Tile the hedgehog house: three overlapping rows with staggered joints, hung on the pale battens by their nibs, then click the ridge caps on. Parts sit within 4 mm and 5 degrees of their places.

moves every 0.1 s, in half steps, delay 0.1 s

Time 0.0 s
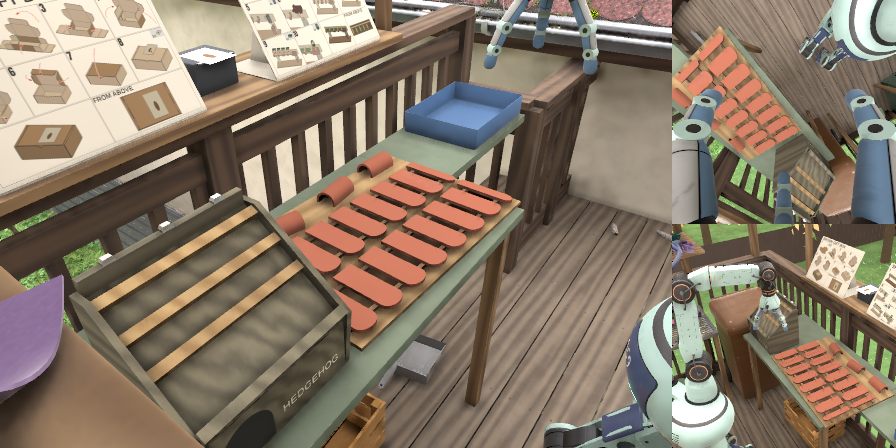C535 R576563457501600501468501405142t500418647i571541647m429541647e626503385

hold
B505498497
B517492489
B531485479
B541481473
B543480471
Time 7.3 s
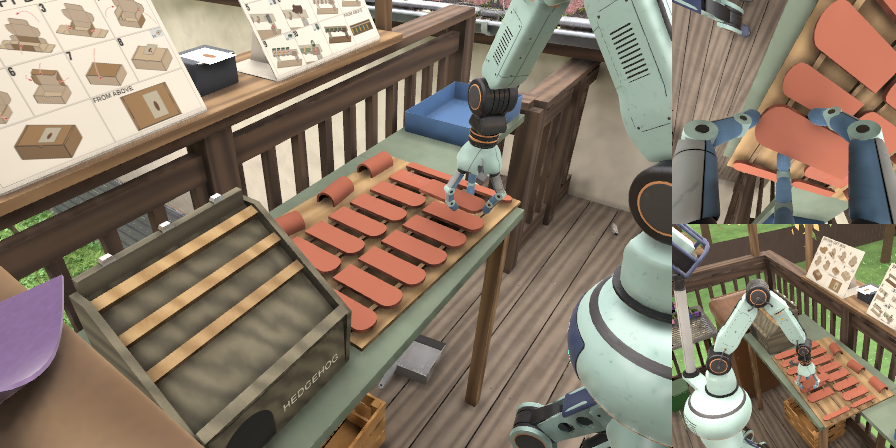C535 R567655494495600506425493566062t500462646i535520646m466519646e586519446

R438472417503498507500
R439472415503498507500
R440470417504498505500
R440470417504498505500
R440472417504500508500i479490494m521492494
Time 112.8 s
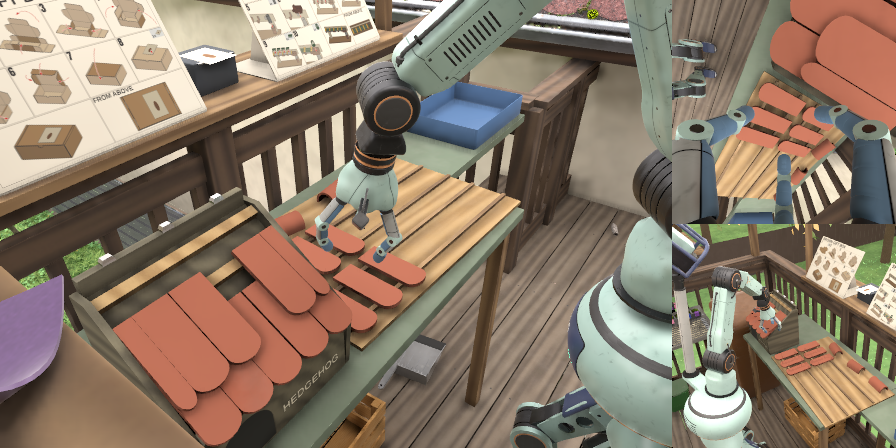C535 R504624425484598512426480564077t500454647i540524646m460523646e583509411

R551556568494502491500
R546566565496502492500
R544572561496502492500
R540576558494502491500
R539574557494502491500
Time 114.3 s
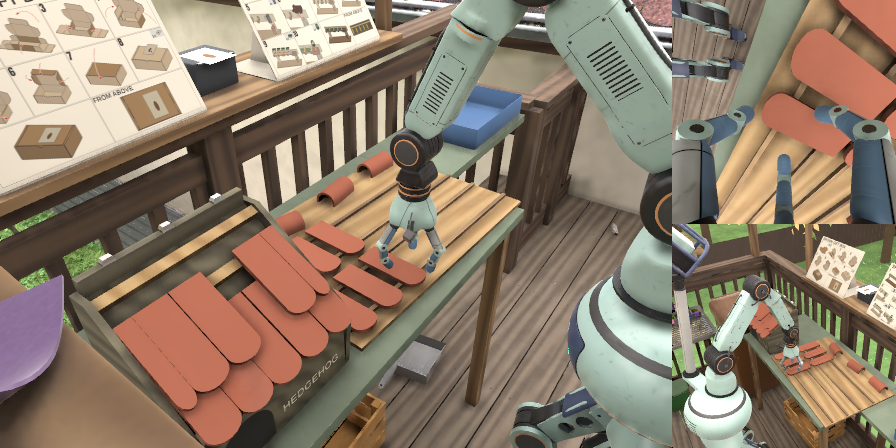C535 R530665460500600499426500568077t500454647i540524646m460523646e564526436

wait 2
R500516500
R498532499
R498538499
R498536499503500499500t500506500i495497500m505497500
R498530499t500502500i498499500m502499500
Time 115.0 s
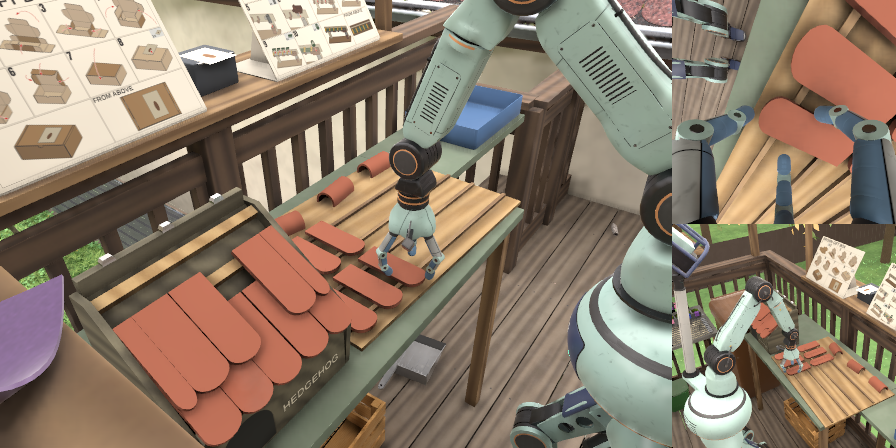C535 R530670460500600499426501568077t500454647i540524646m460523646e561529437

R500522500t500507499i492495499m509495499
R500512500t500505500i496497500m504497500
Rt500505500i500500501m504498500
R500502500t500504499i495497499m505497499
Rt500509498i486492497m513493497
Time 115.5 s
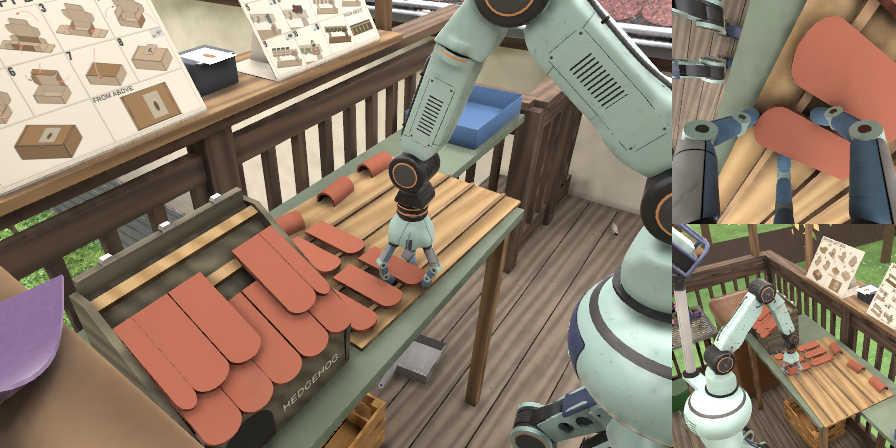C535 R530675460500600501426500568066t500461647i537521647m465520647e558533439

R500498500t500514496i478488493m520488493
R500482500t500514496m520489494
R499462497i480490494
R494438491501498503500m520491494
R485420480503498507500
R474414463505498511500
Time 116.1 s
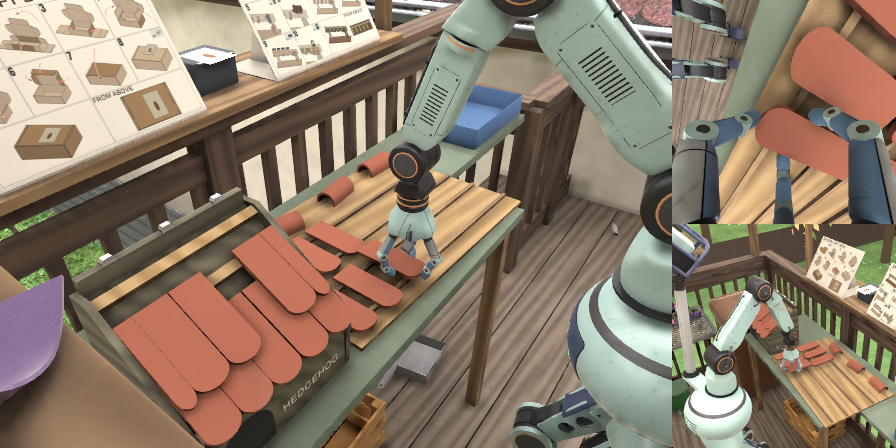C535 R528665459499600501426499567061t500463646i535520646m466519646e565524433

R465420448505498513500
R459422443506496516500
R459422443506496516500
R459424443506498516500
R458424440506498516500
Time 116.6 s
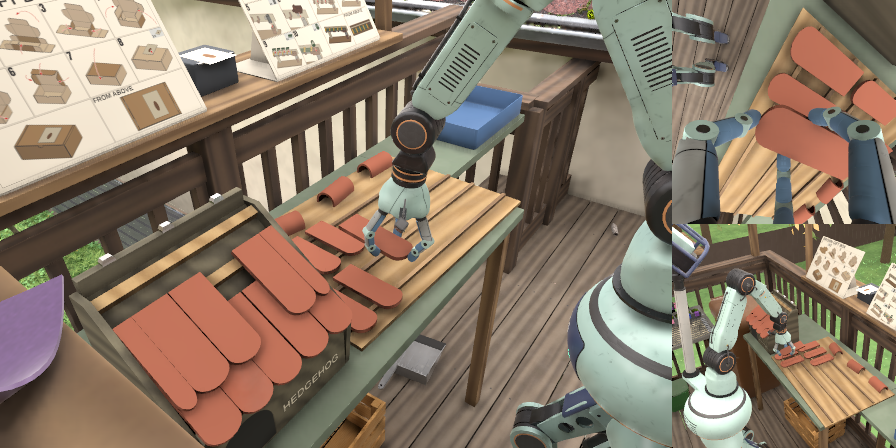C535 R518643445486599507425485565061t500463646i535520646m466519646e578512419

R456426439506496516500
R455430438504496515500
R447438435504498515500i480491494m521492494
R442450432505498513500
R435464428503498509500
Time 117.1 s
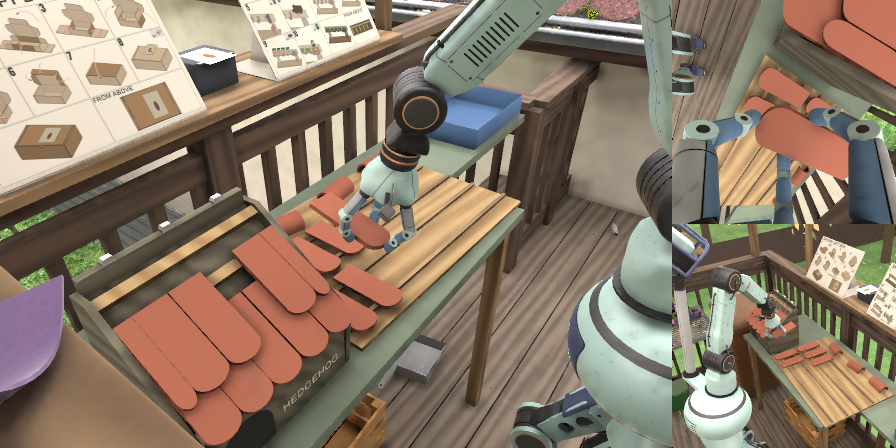C535 R506626430473596511427472562061t500463646i535520646m466519646e587508412

R430474424502498508500
R429488423503498507500
R429498426
R426502424499498504500
R428502425499498504500
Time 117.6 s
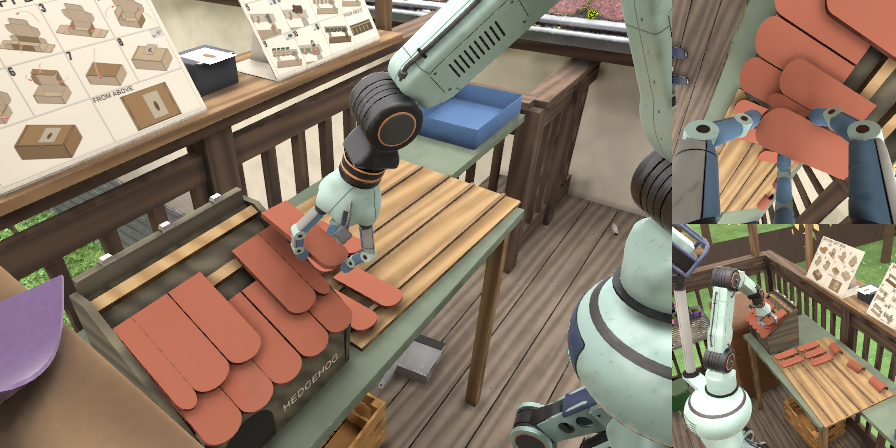C535 R487620410467593514428465560061t500463646i535520646m466520646e578511407

R429506426501500506500
R433512431t500512497i479491493
R453522452501498503500
R475528476501498503500
R493518493
